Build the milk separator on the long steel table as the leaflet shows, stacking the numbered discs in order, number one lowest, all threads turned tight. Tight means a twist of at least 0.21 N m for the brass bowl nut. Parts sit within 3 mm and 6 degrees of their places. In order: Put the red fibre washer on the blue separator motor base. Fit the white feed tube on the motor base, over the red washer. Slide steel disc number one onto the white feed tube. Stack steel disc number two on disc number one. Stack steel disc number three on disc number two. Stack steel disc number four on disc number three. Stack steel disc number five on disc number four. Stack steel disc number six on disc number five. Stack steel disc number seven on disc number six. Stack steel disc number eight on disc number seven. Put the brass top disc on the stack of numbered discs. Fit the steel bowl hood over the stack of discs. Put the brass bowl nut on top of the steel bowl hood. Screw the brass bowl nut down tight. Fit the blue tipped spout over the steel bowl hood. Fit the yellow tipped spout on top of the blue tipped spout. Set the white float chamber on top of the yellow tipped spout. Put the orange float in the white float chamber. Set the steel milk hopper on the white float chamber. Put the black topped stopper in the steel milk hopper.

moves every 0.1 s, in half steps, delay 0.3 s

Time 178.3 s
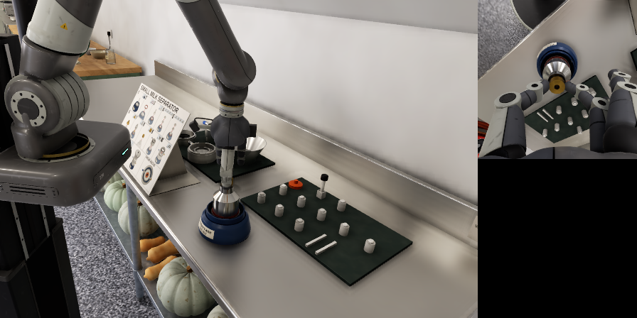C526 R500611449500600500515500599027t500473675i530600674m500523677r470603673e446465417

R500500500500606500500
R498498500500608500500
R498498500500606500500
R498500500500606500500
R498500500500606500500
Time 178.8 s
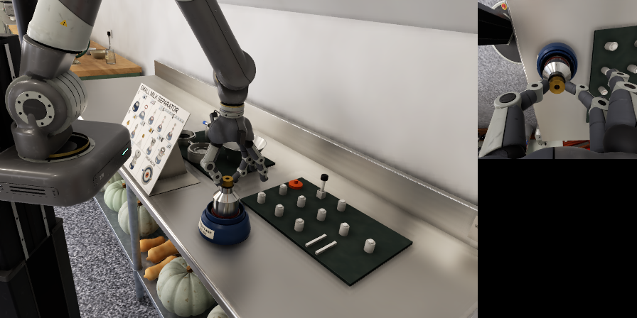C526 R500611449500600500592500539026t500473675i530598675m500523677r470595676e444464422

R498500500500606500500
R498500500500606502500
R498498500500606502500
R498500500500606500500
R498500500498606500500
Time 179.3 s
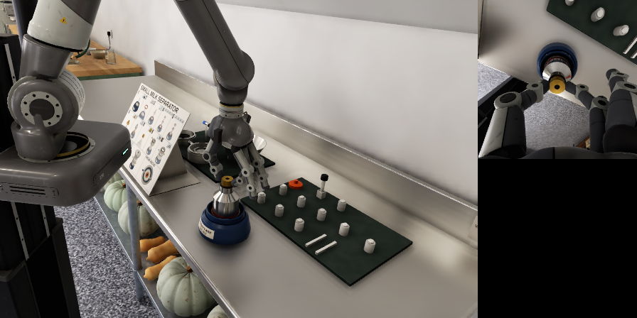C526 R500611449500600500581500441026t500474675i530598675m500523678r470595676e442464426

R498498500498606500500
R500500500500608500500
R500500500500606500500e495500509
R498498500500606500500
R500500500500594500500
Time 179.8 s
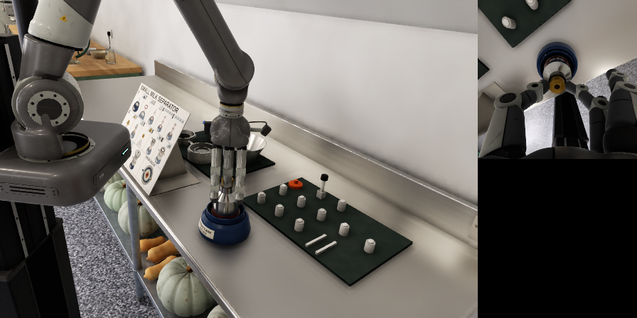C526 R499611449500600500492500400026t500474675i530598675m500523678r470595676e441464431

R500500500500578500500
R500498500500550500500
hold
hold
R500500500500496500500t500510497i500499500m500485495r500499501
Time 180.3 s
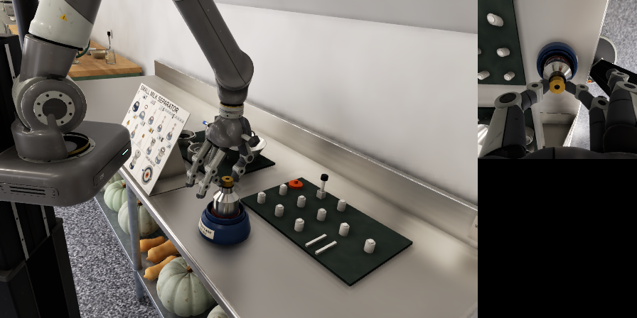C526 R499611449500600500419500441026t500474675i530598675m500523678r470595676e440464435

R500500500500492500500t500505499m500493498r500500501
R498498500500486500500t500499500i500501500m500501500r500500499
R498498500500478498500t500498500i500501500m500502500r500500499
R500500500500460498500t500497500m500503500
R500500498500440500500t500497500m500503500r500501500
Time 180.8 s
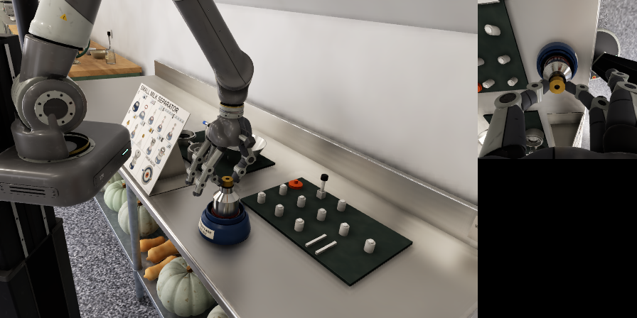C526 R499611449500600500412500452026t500474675i530597676m500523678r470595676e440464435

R500500498500418500500i500501499m500503500r500502499
R502500500500404500500i500512493m500503500r500511495
R500500500500398500500t500499500i500516490r500516491
R500500500500396500500t500499500i500516490r500521488
R500498500500396500500i500514490r500514491
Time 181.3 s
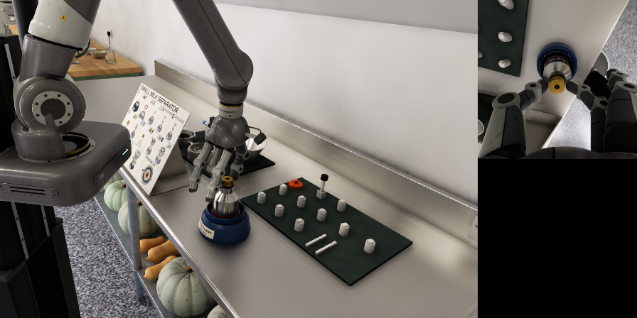C526 R499611449500600500438500422034t500470676i530598675m500527678r470595675e440464433

R500498500500396500500i500512491r500511492
R500500500500396500500i500508493r500508493
R500500500500396500500
R500500500500396500500i500503497
R500500498500396502500r500502499
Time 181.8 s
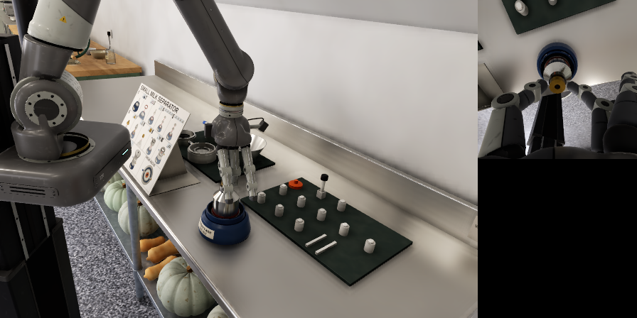C526 R499611449500600500540500408037t500469676i530620661m500529678r470618662e441464428

R500500498500396502500
R502500500502398500500i500505496
R500500500502398500500
R498500500500396500500i500503497
R500500500500396500500i500500499
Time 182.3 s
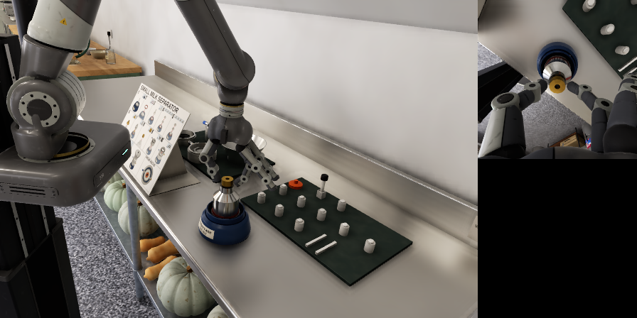C526 R500611449500600500599500485037t500469676i530622660m500529678r470625656e443464424

R500500500500396500500
R500500500500396500500
R498500500500394500500i500501500
R500500500500392500500e511504473
R500500500500392500500
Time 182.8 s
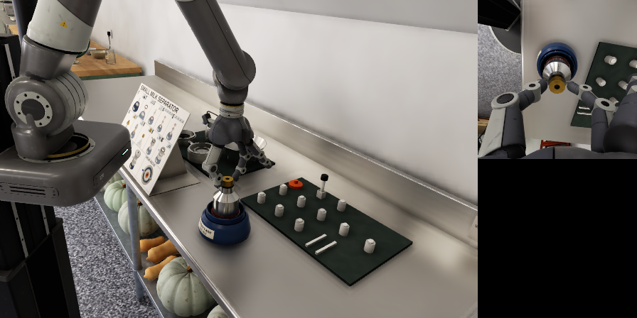C526 R500611449500600500573500568037t500469676i530624657m500529678r470625657e445465419

R500500498500392500500
R498500500500392500500
R498500500500398500500
R500500500500414500500
R500500500500436500500
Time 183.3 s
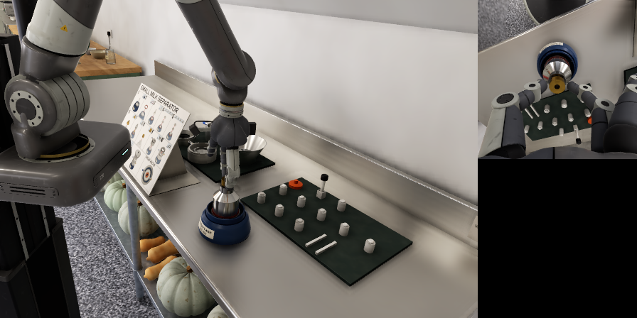C526 R499611449500600500469500595037t500469676i530625657m500529678r470625657e447466413

R500500500500468500500
hold
hold
Rt500505500m500495500
hold
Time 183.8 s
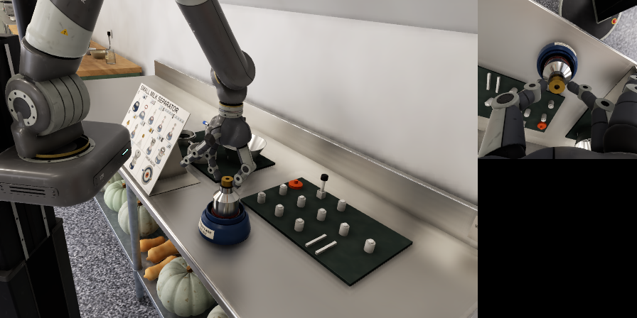C526 R499611449500600500415500553037t500469676i530625657m500529678r470625657e449467408

hold
Rt500501500m500499500
Rt500503499i500499501m500495498r500499501
Rt500508497i500495504m500488496r500495504
Rt500511496i500491508m500483494r500491507
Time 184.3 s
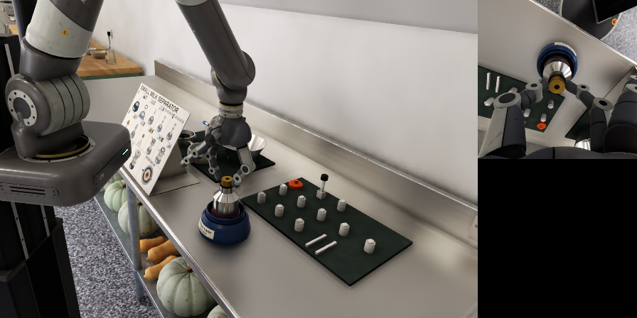C526 R499611449500600500415500553030t500472676i530625657m500525678r470625657e449467408

Rm500485495r500492507
R500498500500508500500t500511497i500492506m500484495r500492506
R500498500500534500500i500492506r500492506
R500498500500562500500i500492506r500492505
R500500500500586500500i500492505m500485495r500492505
R500500500500600500500i500495503r500492505
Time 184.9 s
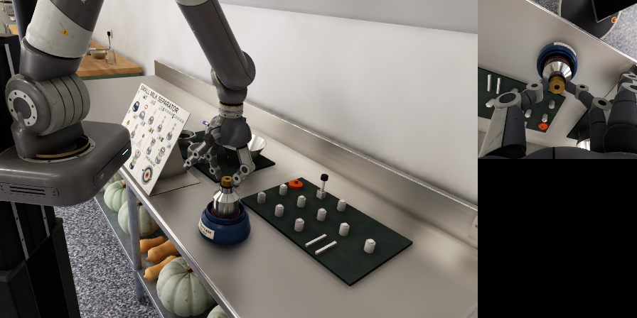C526 R499611449500600500418500558027t500473675i530614666m500523677r470614666e449467408

R500498500500606500500i500498501r500492505
R500500500500606500500i500496502
R500500500500606500500
R500498500500606500500
R500500500500606500500i500496502
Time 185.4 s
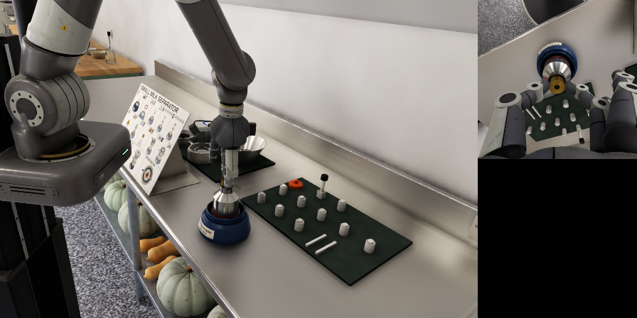C526 R499611449500600500493500600026t500473675i530606671m500523677r470602673e447465414

R500500500500606500500
R500500500500606500500i500496502
R500500500500606500500
R500500500500606500500i500497501
R500500500500604500500
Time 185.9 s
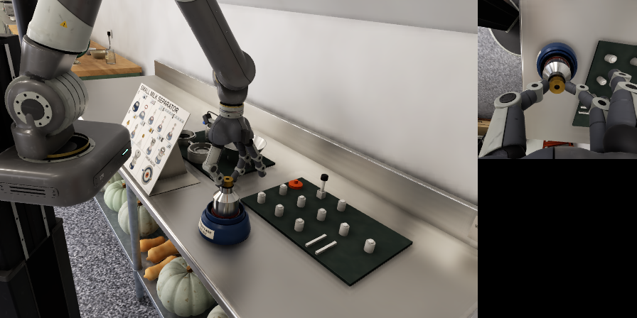C526 R500611449500600500582500558026t500473675i530600674m500523677r470600675e445465420

R500500500500606500500i500497501
R500500500500606500500
R498500500500606500500
R498500500500606500500
R500500500500606500500
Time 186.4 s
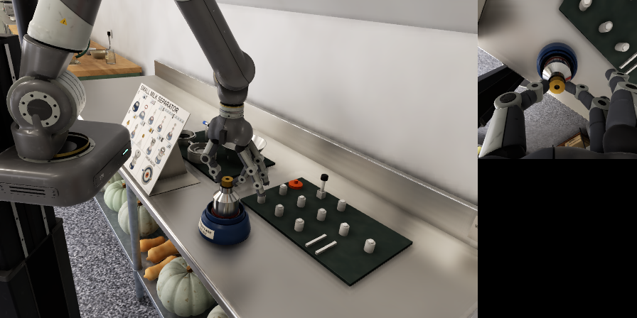C526 R500611449500600500592500460026t500473675i530596676m500523677r470600675e443464425

R500500500500606500500
R498500500500606500500
R498500500500606500500
R498500500500606500500
R500500500500606500500
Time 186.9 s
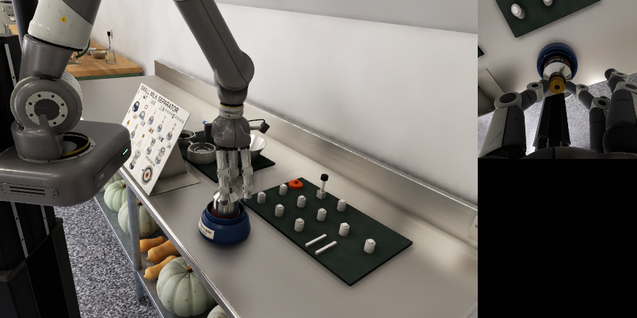C526 R500611449500600500514500401026t500474675i530595676m500523677r470600675e442464429

R500500500500602500500
R500500500500586500500
R500500500500566500500
R500500500500536500500
hold
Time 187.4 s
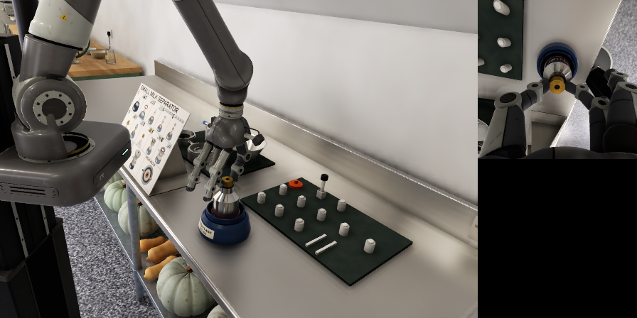C526 R499611449500600500425500434026t500474675i530595676m500523677r470600675e440464434

hold
R500500500500496500500t500508498m500489497
R500498500500494500500t500502499m500497499
R500500500500486500500t500499500m500501500
R500500500500476500500t500498500m500502500
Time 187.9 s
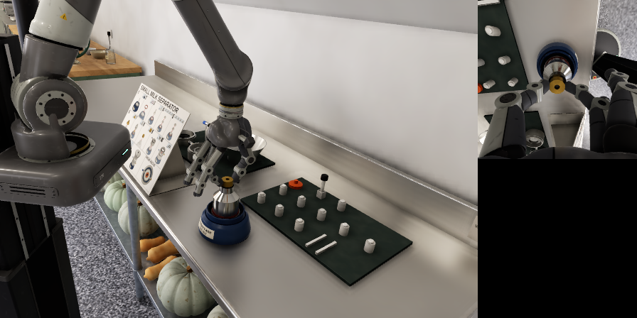C526 R499611449500600500412500452026t500474675i530595676m500523677r470600675e439465436

R500500500500460500500t500496500m500503500
R500500500500440500500m500503500
R500500500500420500500
R500500500500404500500i500513493m500502500r500511493
R500498498500398500500i500517491m500502500r500518488
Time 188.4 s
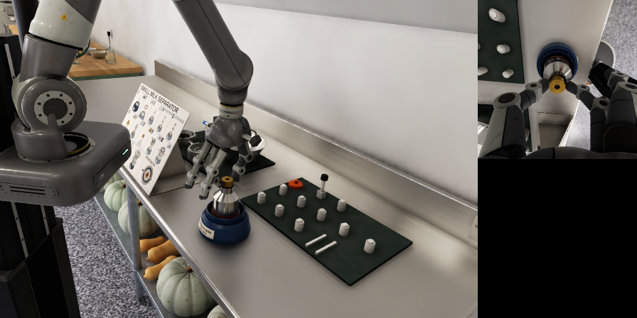C526 R499611449500600500427500431032t500471676i530595676m500526678r470600675e440464435

R498498498500398500500i500517490r500519487
R498500500500396500500i500516489r500514490
R500500500500396500500i500513490r500508493
R500500500502396500500i500510492r500505496
R500500500502398500500r500504497
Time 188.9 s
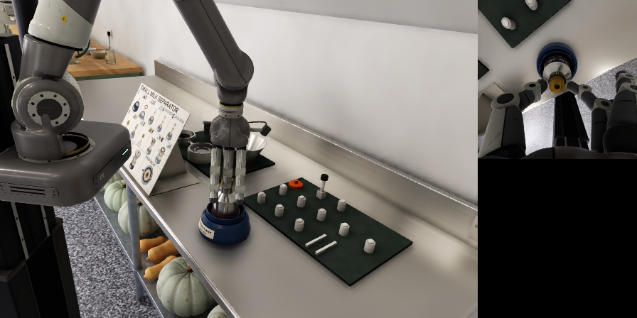C526 R499611449500600500512499401037t500469676i530612667m500529678r470618663e441464431

R500500500500398500500r500503497
R500500500500398500500t500499500i500501499r500503497
R500500500500396500500i500501499
R500500500500396500500
R500500500500398500500e511502477
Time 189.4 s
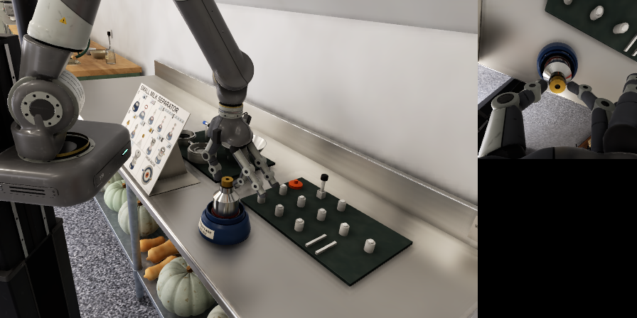C526 R499611449501600500590500456037t500469676i530624658m500529678r470623658e442464426

R500500500500398500500
R500500498500398502500
R500500500500396502500
R500500502500396500500
R500500500500394500500
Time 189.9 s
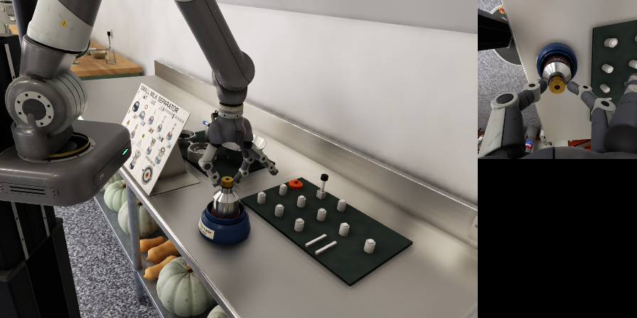C526 R499611449500600500586500551038t500468676i530625657m500529678r470624657e445464421

R498500498500392500500
R500500500502392500500
R500500500500392500500
R500500500500392500500
R498500500500398500500
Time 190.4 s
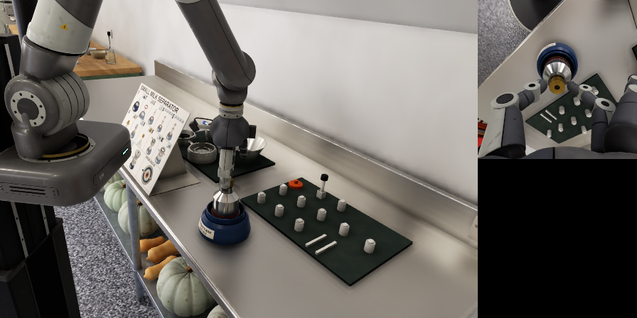C526 R499611449500600500501500600038t500468676i530625657m500529678r470624657e447465416

R500500498500414500500
R500500498500438500500
R500500500500470500500
R500500500500492500500
hold
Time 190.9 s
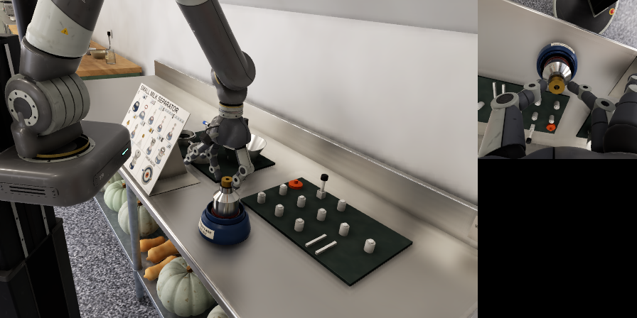C526 R499611449500600500424500565038t500468676i530625657m500529678r470624657e449466409

hold
Rt500505500m500495500
hold
hold
Rt500505500m500496500
Rt500503499i500499501m500496499r500499501
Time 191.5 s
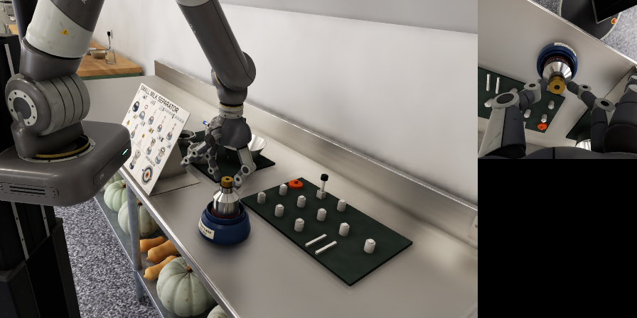C526 R499611449500600500416500554034t500470676i530625657m500527678r470624657e450467408

Rt500506498i500495504m500489497r500494505
Rt500510496i500493506m500483494r500493506
Ri500493506r500492506
R500498500500508500500t500512497i500492506m500483494r500492506
R500498500500534500500i500492506r500492506
R500500500500564500500i500492506r500492505
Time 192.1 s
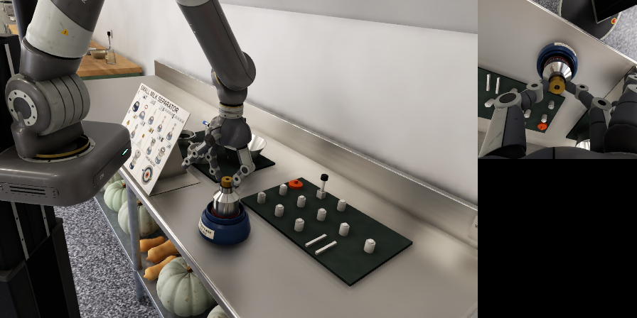C526 R499611449500600500416500554027t500473676i530621660m500523678r470620661e450467408

R500500502500588500500i500492505r500492505
R500500502500604500500t500511496i500492505r500492505
R500500500500608500500i500493504r500492505
R500500500500606500500i500493504r500492505
R500500500500606500500i500494503r500493504
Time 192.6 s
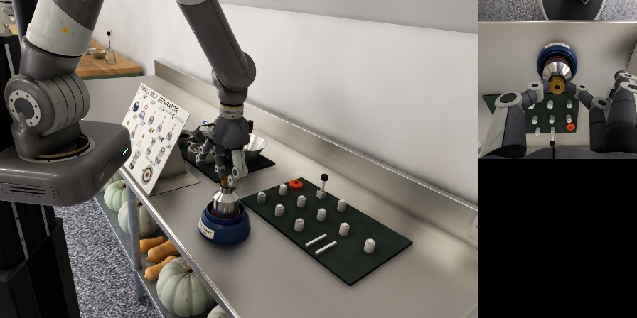C526 R499611449500600500456500590026t500474676i530608670m500523678r470607670e449466412

R500498500500606500500
R500498500500604500500i500496502
R500500500500604500500
R500500500500606500500i500497501r500499500
R500500500500606500500
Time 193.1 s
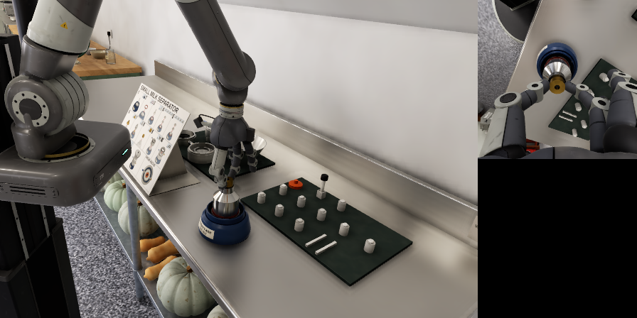C526 R499611449500600500546500589026t500474675i530600674m500523678r470598675e446465418

R500500500500604500500
R498498498500604500500i500498501r500498501
R498498500500606500500
R498500500500606500500
R498500498500604500500
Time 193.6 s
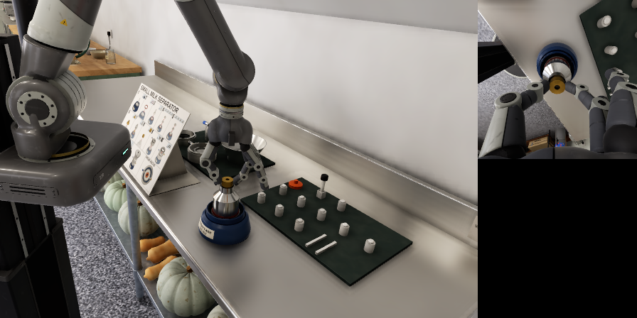C526 R500611449500600500600500509026t500474675i530596676m500523678r470596676e444464423

R498500500500604502500
R498500500500606502500
R498500500500606500500
R498498500498604500500
R498498500498604500500
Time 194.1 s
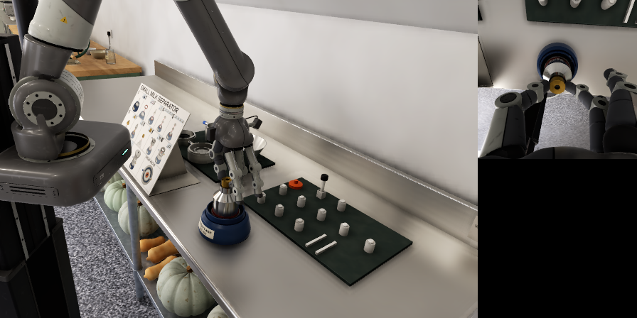C526 R500611449500600500551500414026t500474675i530594677m500523678r470594677e442464428

R498500500500606500500
R498500500500606500500
R498500500500600500500
R498500500500584500500
R498498500500564500500
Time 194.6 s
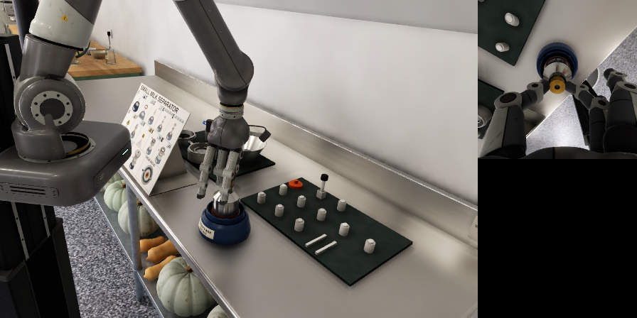C526 R500611449500600500454500411026t500474675i530594677m500523678r470594677e441464433

R498500500500532500500
R498500500500508500500
hold
hold
R498498500500496500500t500507498m500489496
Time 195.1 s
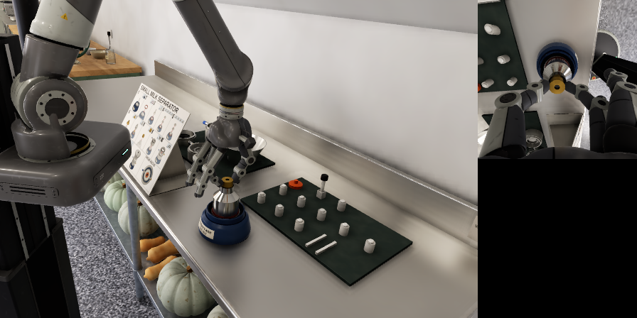C526 R499611449500600500413500451026t500474675i530594677m500523678r470594677e440465436

R498498500500492500500t500502499m500497499
R498500500500486500500t500499500m500501500
R500500500500476500500t500498500m500503500
R500500500500458500500t500497500m500504500
R500500500500440500500t500497500
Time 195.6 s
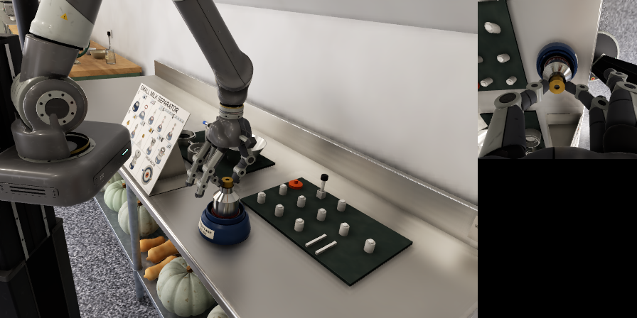C526 R499611449500600500414500449027t500473676i530594677m500523678r470594677e439465436

R500500500500420500500
R500498500500404500500i500513493m500502500r500513493
R500498500500396500500i500517491m500502500r500517491
R500500500502396500500i500517490r500517490
R500500500502396500500i500516489r500516489
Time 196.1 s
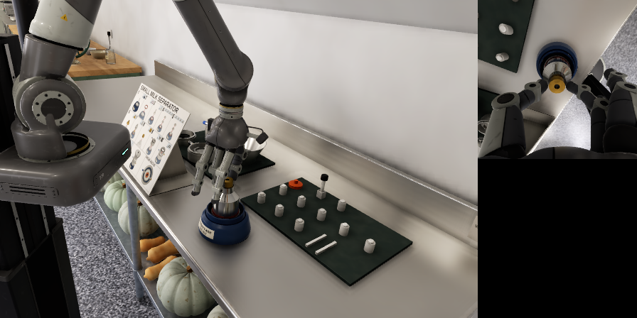C526 R499611449500600499456499410035t500469676i530594677m500527678r470595677e440464434

R500500498500396500500i500514489r500513490
R500500500500396500500i500511491r500511491
R500500500500396500500
R500500500500396500500i500503497e509500475
R500498500502398500500i500502499
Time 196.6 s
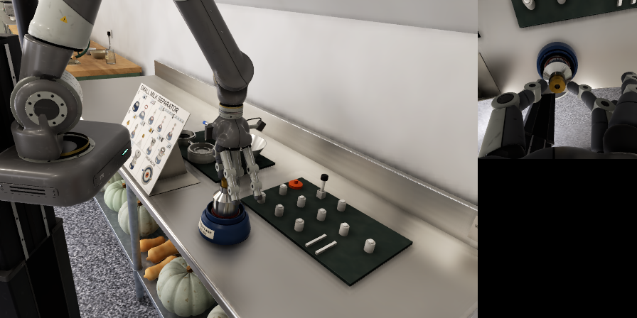C526 R499611449500600500552500415037t500469676i530620661m500529678r470620661e442464429

R500498498502396500500r500501499
R500500500500396500500
R500500502500396500500
R500500500500396500500
R500500498500396500500
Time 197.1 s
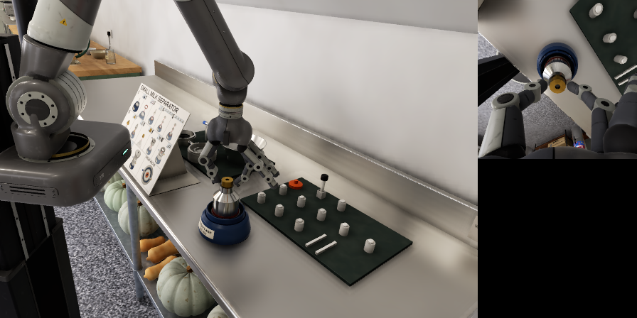C526 R499611449501600500600499498037t500469676i530625656m500529678r470624657e444464423

R498500500500396502500
R500500500500398502500
R500500500500396500500
R500500500500396500500
R498500500500394500500
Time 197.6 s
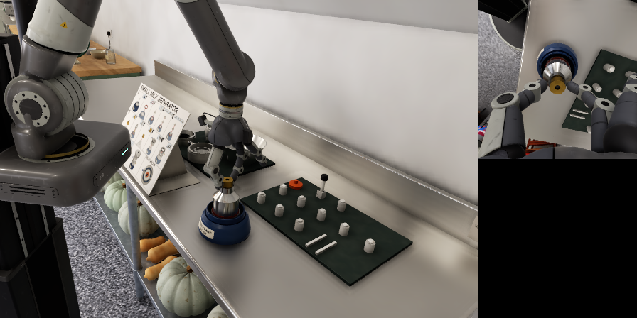C526 R499611449500600500555500583037t500469676i530625657m500529678r470625657e446465418

R500500500500396500500
R500500500500412500500
R500500500502434500500
R500500500500466500500
R500500500500490500500
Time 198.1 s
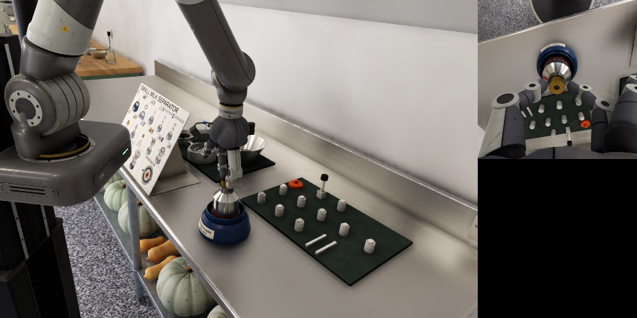C526 R499611449500600500468500595037t500469676i530625657m500529678r470625657e448466413

hold
hold
Rt500505500m500495500
hold
Rm500495500
Rt500501500m500499500
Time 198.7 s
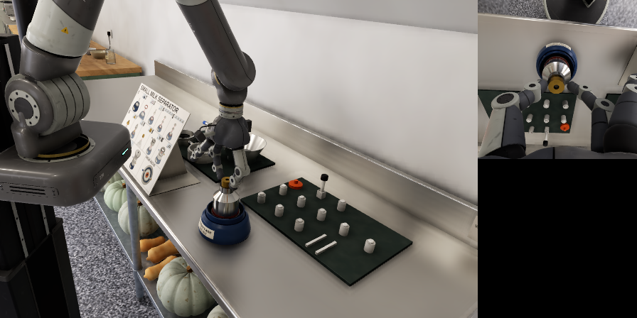C526 R499611449500600500440500580037t500469676i530625657m500529678r470625657e449466411

Rt500503499i500499501m500496499r500498502
Rt500507497i500495504m500489496r500493506
Rt500511496i500491507m500484494r500493506
Ri500492507r500492506
R500500500500506500500t500512497i500492506m500485495r500492506
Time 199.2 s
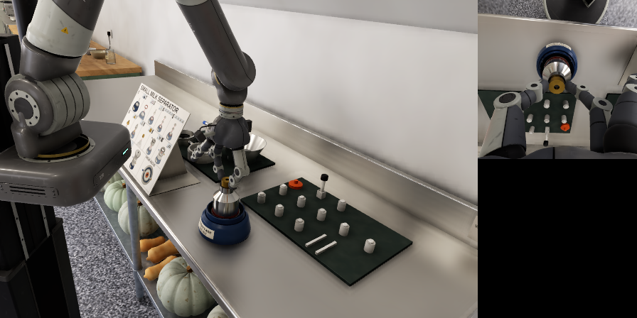C526 R499611449500600500440500580029t500472676i530624657m500524678r470624657e449466411

R500500500500530500500i500492506r500492506
R500498500500560500500t500511497i500492505r500492505
R500500502500586500500i500492505r500492505
R500500500500602500500i500492505r500492505
R500500500500608500500i500492505r500492505
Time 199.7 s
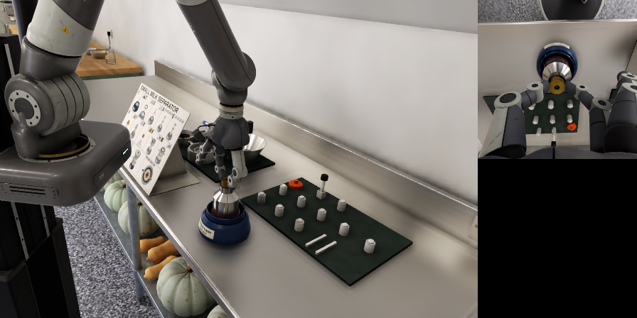C526 R499611449500600500449500586026t500474675i530613667m500522677r470613666e449466411

R500500500500608500500i500493504r500492505
R500500500500606500500
R500500500500604500500
R500500500500604500500
R498500500500604500500
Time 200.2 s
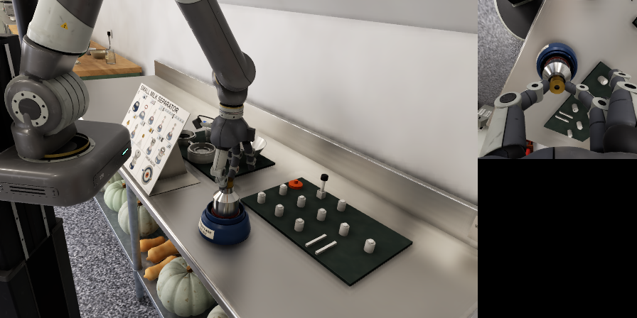C526 R499611449500600500549500587026t500474675i530600674m500523677r470600674e446465417

R498500498500604500500
R498500498500604502500
R498500498500604502500
R498500498498604500500
R498500500498604500500
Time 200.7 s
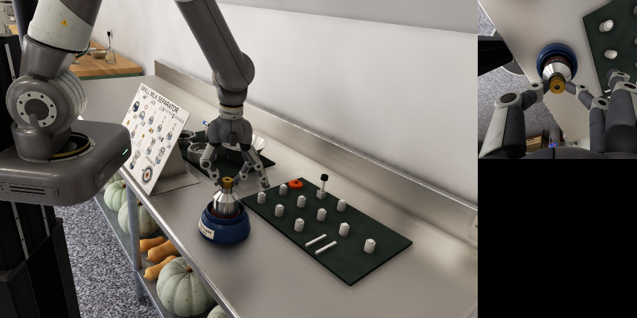C526 R500611449500600501600500506026t500474675i530599675m500523677r470598675e444464423

R498500500500604500500
R498500498500604500500
R496500498500604500500
R496500500500604500500
R496500500500602500500
